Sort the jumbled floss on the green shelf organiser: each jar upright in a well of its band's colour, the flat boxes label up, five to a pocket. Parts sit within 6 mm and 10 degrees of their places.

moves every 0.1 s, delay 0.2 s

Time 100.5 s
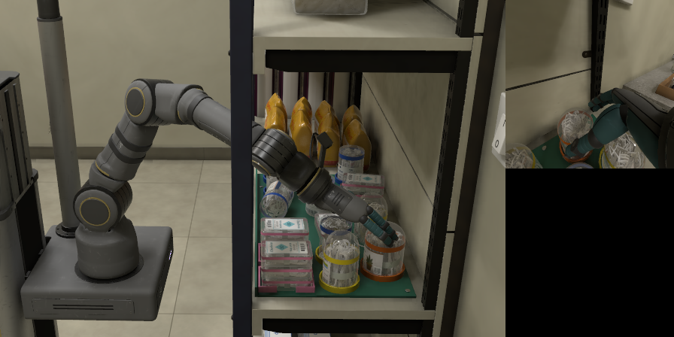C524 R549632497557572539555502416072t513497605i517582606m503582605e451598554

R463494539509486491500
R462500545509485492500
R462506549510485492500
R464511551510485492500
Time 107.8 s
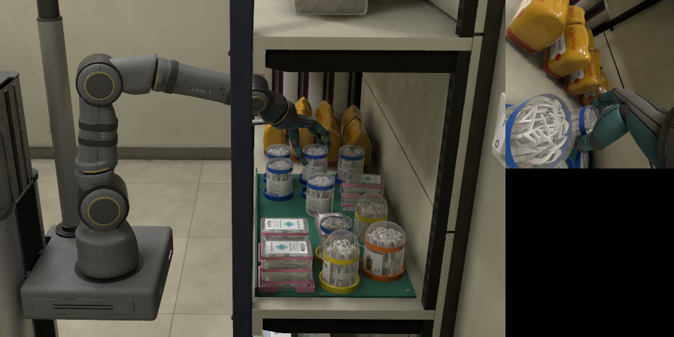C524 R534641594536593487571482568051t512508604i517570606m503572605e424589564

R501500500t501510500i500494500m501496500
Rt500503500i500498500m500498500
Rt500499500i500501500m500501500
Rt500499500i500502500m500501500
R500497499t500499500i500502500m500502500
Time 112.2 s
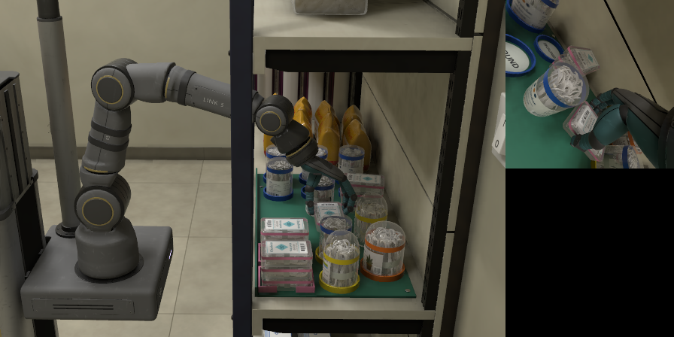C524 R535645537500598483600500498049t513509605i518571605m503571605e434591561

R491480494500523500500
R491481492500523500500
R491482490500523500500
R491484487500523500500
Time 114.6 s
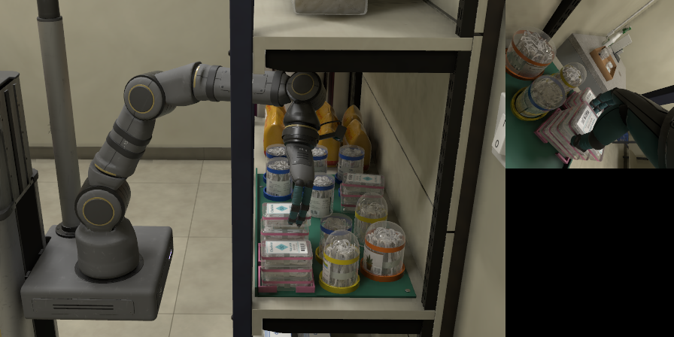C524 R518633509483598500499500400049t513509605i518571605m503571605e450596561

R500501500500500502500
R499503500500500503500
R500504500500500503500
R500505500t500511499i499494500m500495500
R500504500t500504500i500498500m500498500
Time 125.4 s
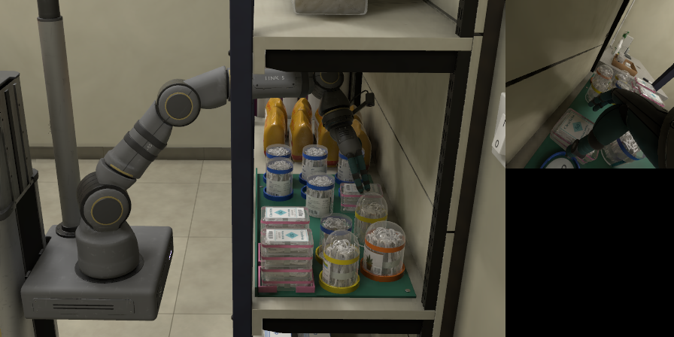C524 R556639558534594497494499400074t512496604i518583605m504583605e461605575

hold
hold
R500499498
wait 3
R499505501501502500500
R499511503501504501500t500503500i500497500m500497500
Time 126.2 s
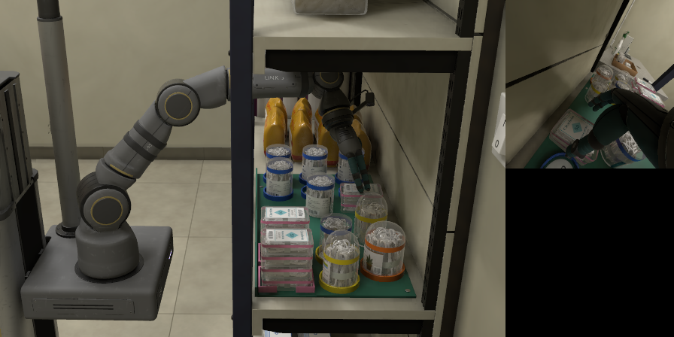C524 R556639558534594497494499400074t512496604i518583605m504583605e461604575

R500516503t500508500i500491500m500492500
R500516501t500512500i500488500m500488500
R500512499t500511500i500489500m500488500
R500508499t500503500i500498500m500499500
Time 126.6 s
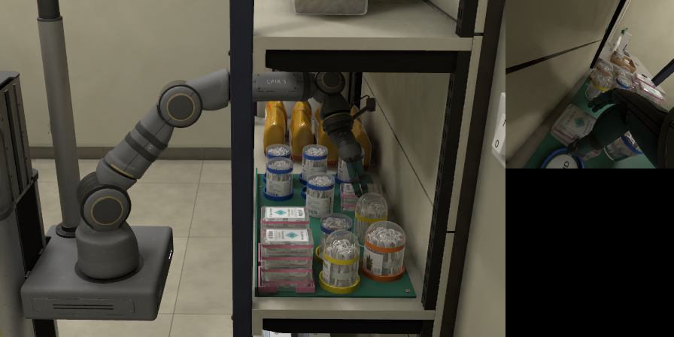C524 R556644559534594497490500400060t512503605i518575605m504576605e462605576

Rt501507500i500495500m500498500
R500503500t501512499i500493499m500497499
Rt501514499i500491499
Rt500514498i500490499m500494499
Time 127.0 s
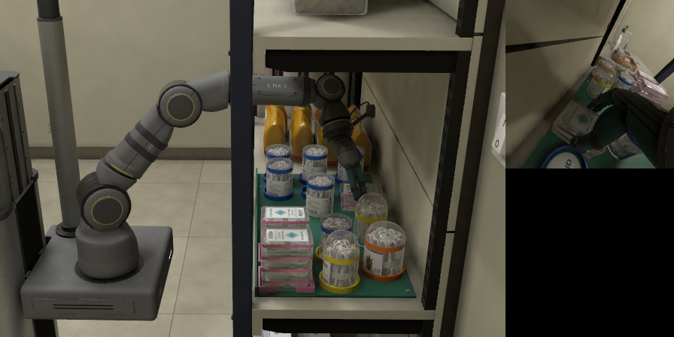C524 R556646559534594497491500400051t513507605i518571605m504572605e462605576

Ri500489500
R500499499
R500495499t500514499
R500489498
R499479490
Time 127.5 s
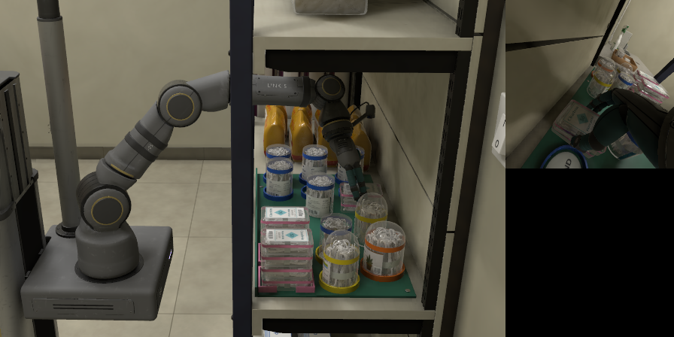C524 R555646559534594497491500400049t512508604i518570606m504571605e462605576

R498470479500499500500
R492465468
R486464461500499500500
R476467457500498500500
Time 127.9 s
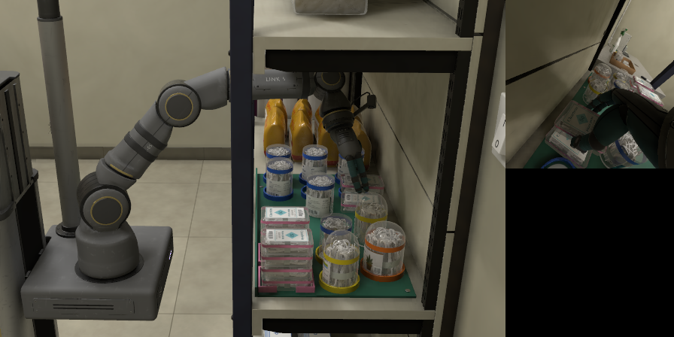C524 R555638554533594497491500400049t512508604i518569606m504571605e462605575

R468472454500498500500
R460479453500498500500
R456485453500498500500
R454491454500498500500
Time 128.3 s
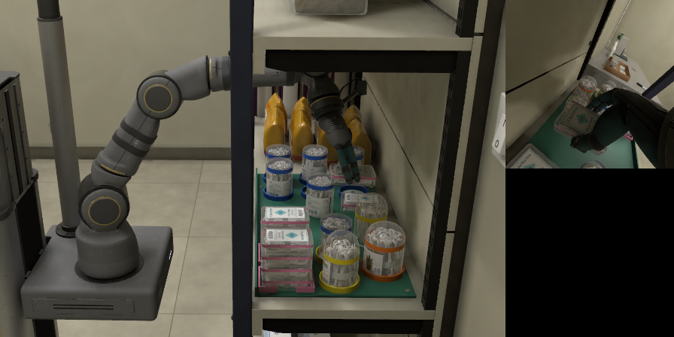C524 R546627539534594498493500400049t512508604i518569606m504571605e453598569

R453495454500498500500
R453500455500498500500
R455504458500498500500
R461507463
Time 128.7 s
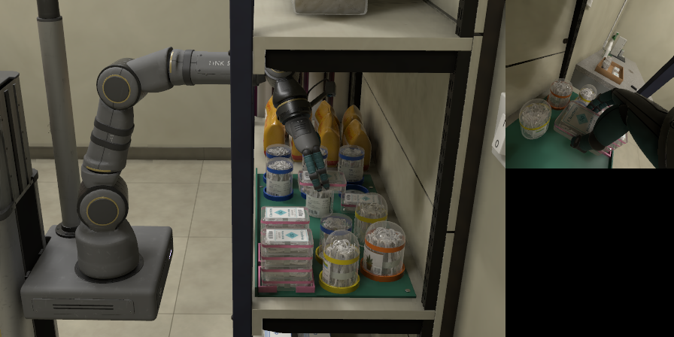C524 R526624520534594499497500400049t512508604i518569606m504571605e432590562

R468509470500499501500
R481507482
R491504492t502515499i499491499
hold
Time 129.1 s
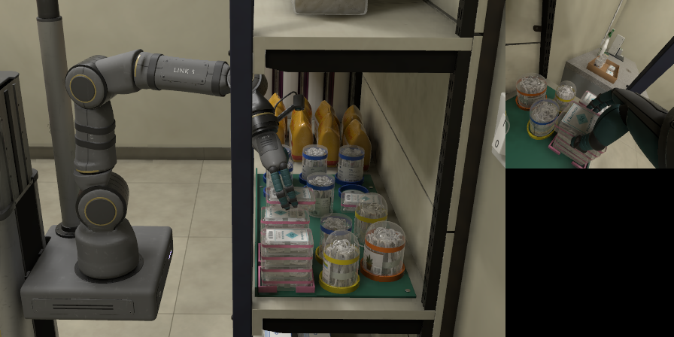C524 R514626510534594500498500400049t512508604i518569606m504571605e423589560

hold
hold
hold
hold
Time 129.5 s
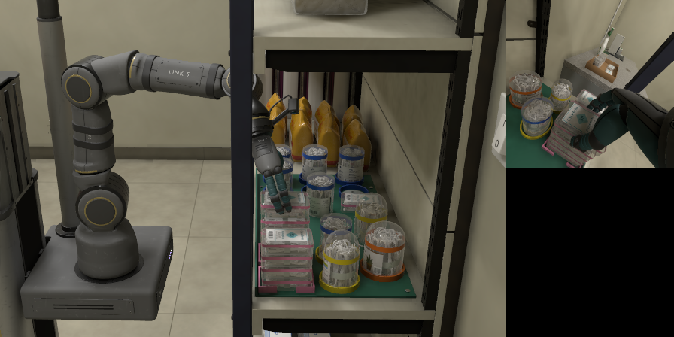C524 R513627509534594500498500400049t513508605i517570605m504571605e421589560

R502500500
hold
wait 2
R500501500499500498500
R499502500499500497500
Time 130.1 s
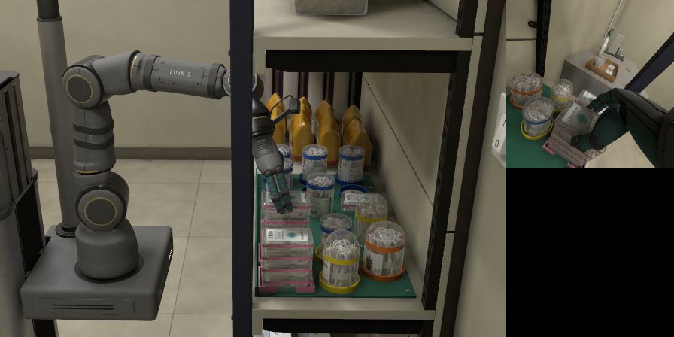C524 R513627509534594500498500400049t513508605i517570605m504571605e421589560

R499503500499500497500
R500504499t500511499i500493499m500497500
R501504499t500504500i500498500m500499500
R501503499t500499500i500501500m500501500
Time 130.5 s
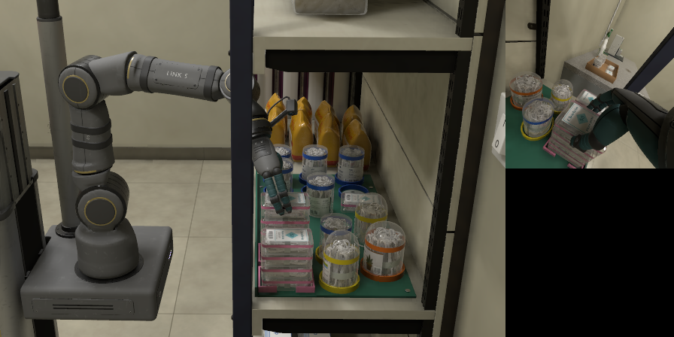C524 R513628509537593499498499400049t513508605i517570605m504571605e419589560

Ri500501500m500501500
Rt500498500i500502500m500502500
R500497500t500498500i500502500m500503500
R501493500t500494500i500506500m500506500
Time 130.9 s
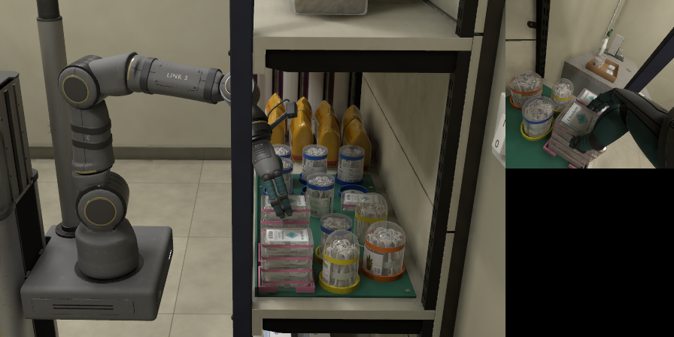C524 R513629509537593499498499400053t513506605i517571605m503572605e419589560

R507486503t500492500i500508500m500507500
R515482506t500494500
R523482514
R528486522499500501500
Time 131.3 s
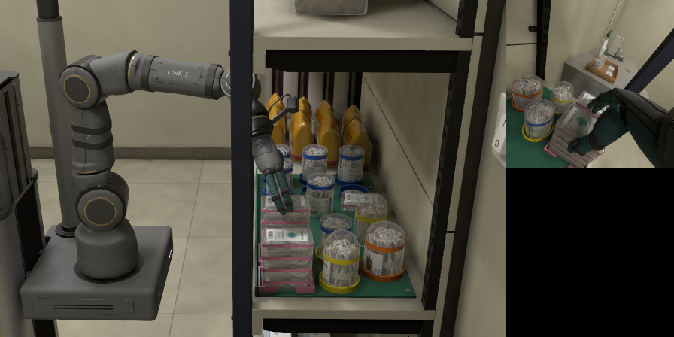C524 R515624510537593499498499400067t513499605i517579605m503579605e422589560

R532493531
R535501537
R537510542500501500500
R537516544
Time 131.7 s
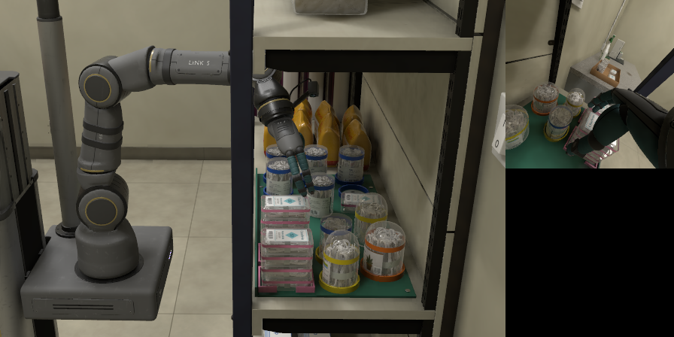C524 R524621518536593498498498400069t513498605i517580605m503580605e429590561

R538521546
R538525546500501500500
R538528544501501501500
R537530541
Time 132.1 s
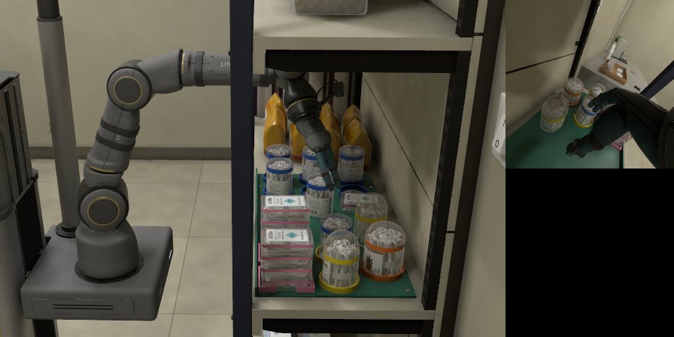C524 R538627534536593497497498400069t513498605i517580605m503580605e440592565

R535529536
R533528531
R528525525
R523521519501500500500
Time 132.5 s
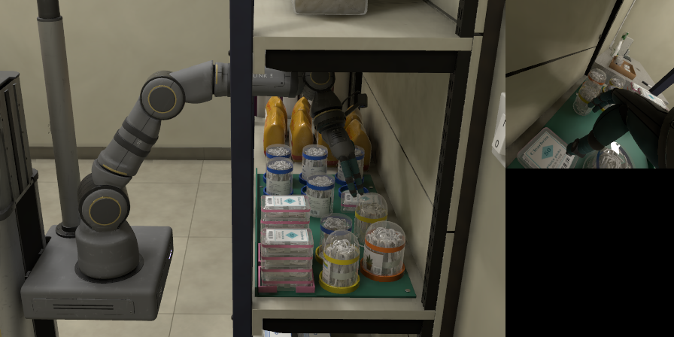C524 R552638549534594498496499400069t513498605i517580605m503580605e455599571

R514513511
hold
R501501500
hold
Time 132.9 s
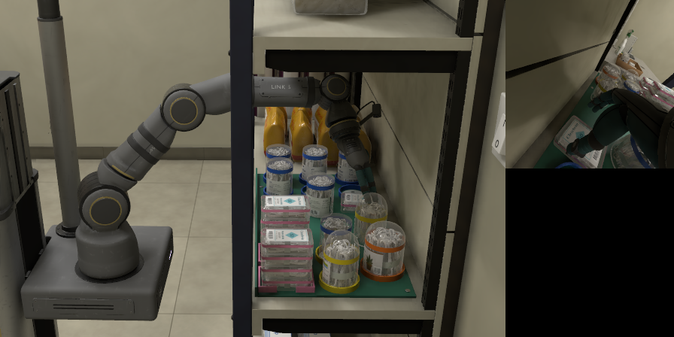C524 R560645555534594498496500400069t513498605i517580605m503580605e464607574

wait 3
R500499499
hold
R499499499
hold
R500499499
hold
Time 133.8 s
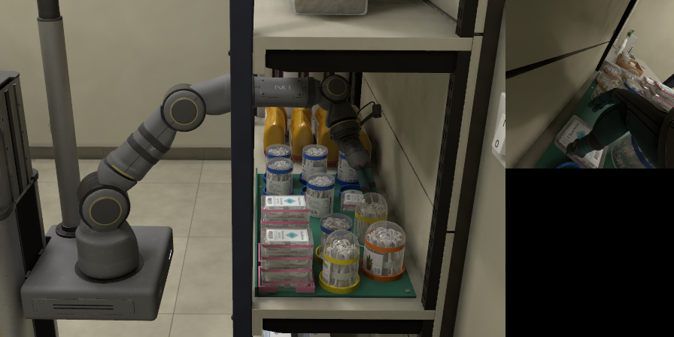C524 R559644555534594498496500400069t513498605i517580605m503580605e464607574

R500500500500501500500
R501503505500505500500
R502505509500508500500
R502508508500507500500
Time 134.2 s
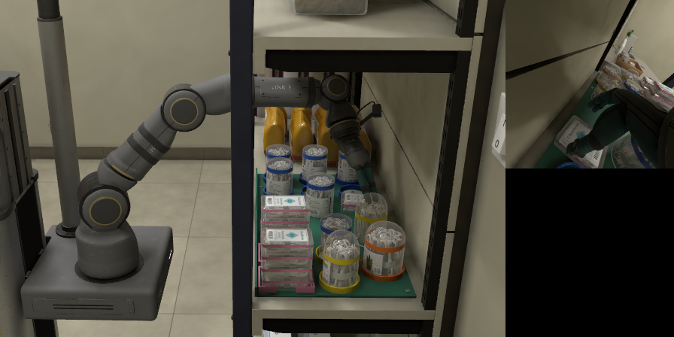C524 R559645555534594498494500400069t513498605i517580605m503580605e465607574

R501510504500504500500t500502500i500498500m500497500
R500512500t500508500i500492500m500492500
R500514499t500512500i500488500m500489500
R500512499t500503500i500499500m500499500
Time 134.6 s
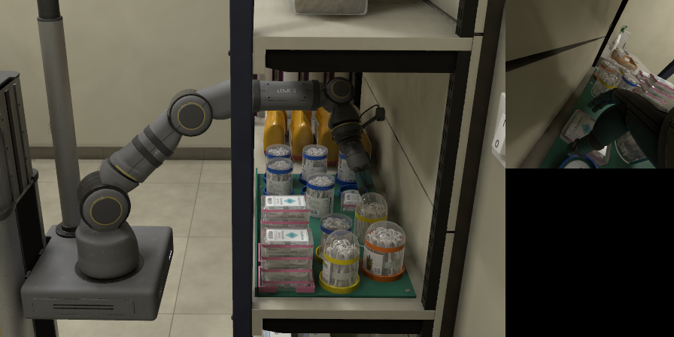C524 R560648558534594495487500401067t513499605i517579605m503579605e467610576

R500508499t500507500i500496500m500498500
R500504500t500498500i500501500m500497500
Rt500504500i500496500m500496500
Rt500509500i500493500m500496500
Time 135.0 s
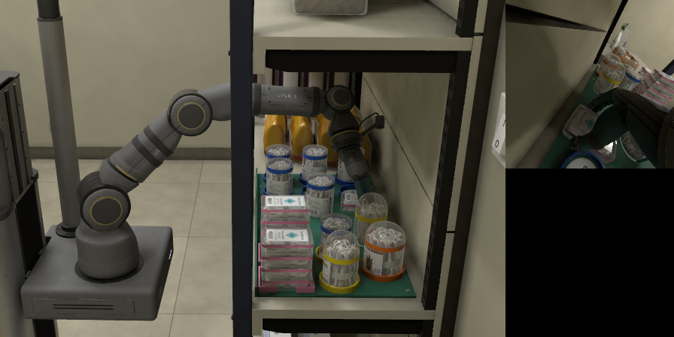C524 R560652557534594495487500401053t513507605i517573606m503573605e467610576

R500499499t500515499i500491499m500496499
R500493499
R500485498i500491499m500495499
R498474491
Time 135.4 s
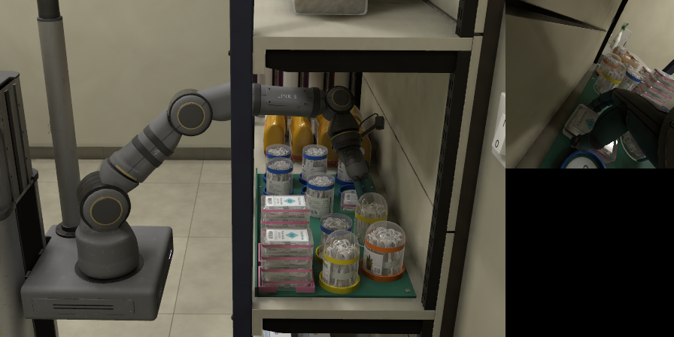C524 R560651558534594495487500401049t513508605i518570605m503571605e467610576

R496465481500499499500t501513499
R493459470499498499500
R490457464499498499500
R485458458499498499500
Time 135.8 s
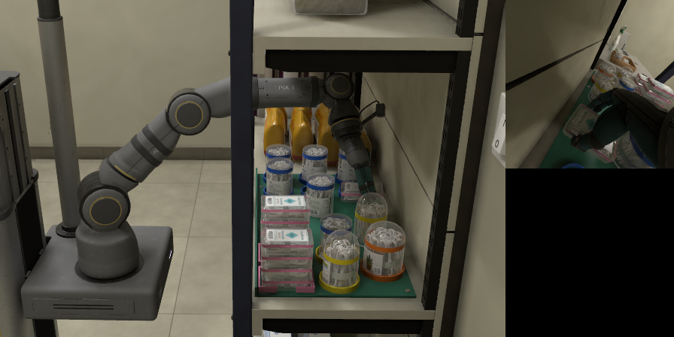C524 R559642554535594495488500401049t513508605i518570605m503571605e466609575

R481461453499498499500
R475467448498498499500
R472473446498498500500
R469479445499498500500
